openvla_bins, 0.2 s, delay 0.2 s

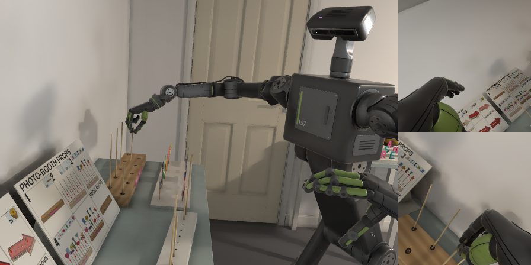R -276 -8 1467, -26 96 6, -91 -23 -34, 0, tips 16 41 123, 16 57 126, 4 48 120, -10 40 66, -22 38 59. L 225 139 603, -78 47 41, 52 86 -1, 96, tips 15 12 123, 21 -106 124, 4 -106 125, -13 -107 122, -28 -104 102. Base. Camera 1371, 8 -97 -24

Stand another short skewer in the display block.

129 142 131 124 130 120 0 128 128 128 128 128 128 128 128 128 128 128 128 128 128 128 128 128 128 128 128 128 255 128 128 128 128 128 128 128 128 128 128 128 128 128 128 128 128 128 128
